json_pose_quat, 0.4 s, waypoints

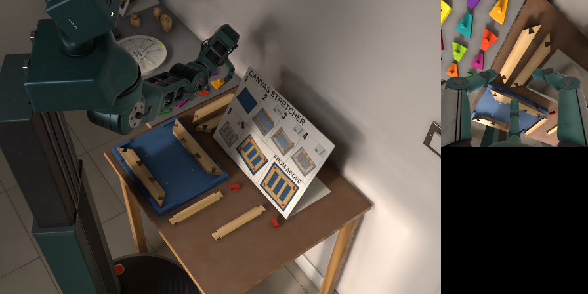R 332 538 163, -1 0 -100, 53 -85 0, 73, tips 0 -45 153, 39 22 152, -39 22 152. Base. Camera 244 -859 1457, 5 64 -76, 100 -8 0
{"arm": {"position": [0.332, 0.538, 0.163], "rotation": [0.001, 0.961, 0.275, -0.003], "gripper": 0.073, "thumb": [0.000, -0.045, 0.153], "index": [0.039, 0.022, 0.152], "middle": [-0.039, 0.022, 0.152]}, "base": [0.000, 0.000, 0.000]}

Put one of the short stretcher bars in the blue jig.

{"arm": {"position": [0.332, 0.538, 0.069]}}
